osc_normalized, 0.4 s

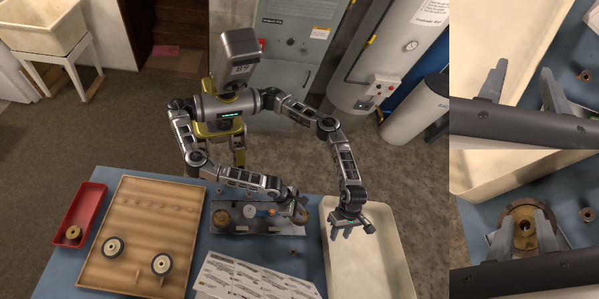R 570 188 129, 37 60 -70, 85 -52 1, 26. L 681 299 126, 42 -3 -91, -6 -100 0, 42. Base. Camera 776 -221 1014, -53 17 -83, 23 97 5

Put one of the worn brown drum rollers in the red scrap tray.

[-0.227, -0.374, 0.073, 0.000, 0.000, 0.000, 0.71, 0.000, 0.000, 0.000, 0.000, 0.000, 0.000, 0.24, 0.000, 0.000, 0.000]
